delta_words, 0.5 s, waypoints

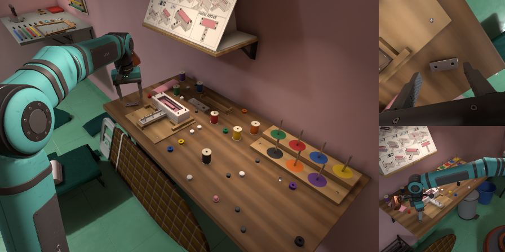R -262 539 872, 0 100 3, -98 0 -20, 72. Camera 588, -2 63 78, 100 3 0

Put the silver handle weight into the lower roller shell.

R left 4 down 33 away 2 tipnear 2 cw 2
